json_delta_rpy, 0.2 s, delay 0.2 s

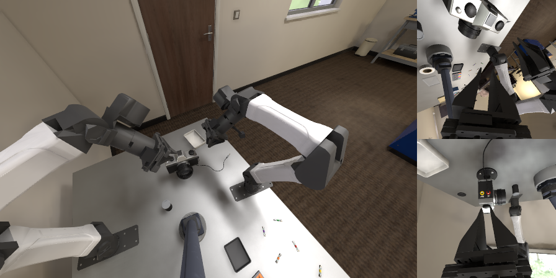R 239 -161 174, 6 70 -71, -99 -2 -11, 15. L 195 -7 244, -22 -63 -74, 35 -76 54, 20. Camera -89 -28 640, 59 -23 -77, -36 -93 0

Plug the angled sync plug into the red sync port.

{"left": {"position": {"x": 0.6, "y": 0.4, "z": 0.5}}}
